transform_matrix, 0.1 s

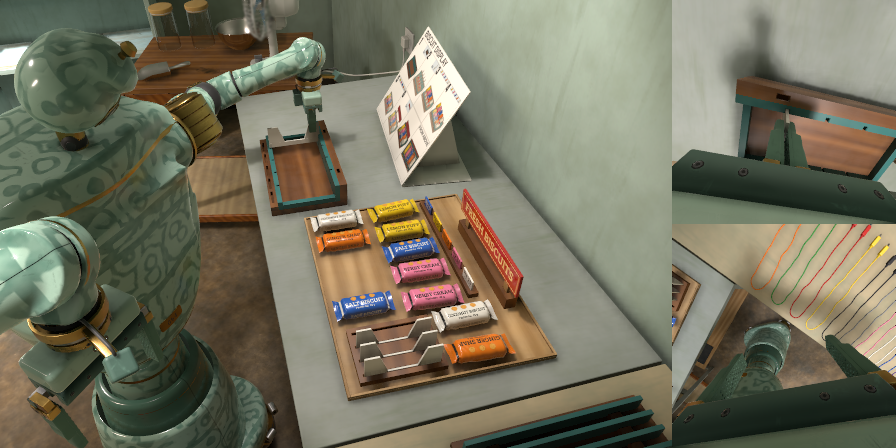R 370 -244 314, 0 0 -100, 0 -100 0, 110. L 96 680 93, 0 -1 -100, 63 -78 0, 3. Base. Camera 753 -400 838, -36 66 -66, 89 46 -3
right matrix: 1.000 0.000 -0.001 0.370 0.000 -1.000 0.000 -0.244 -0.001 0.000 -1.000 0.314; gripper: 0.110
left matrix: 0.780 0.626 -0.003 0.096 0.626 -0.780 -0.006 0.680 -0.006 0.002 -1.000 0.093; gripper: 0.003
base: 0.000 0.000 0.000

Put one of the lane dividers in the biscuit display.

left matrix: 0.779 0.627 -0.003 0.097 0.627 -0.779 -0.005 0.680 -0.006 0.002 -1.000 0.088; gripper: 0.000
base: 0.000 0.000 -0.001
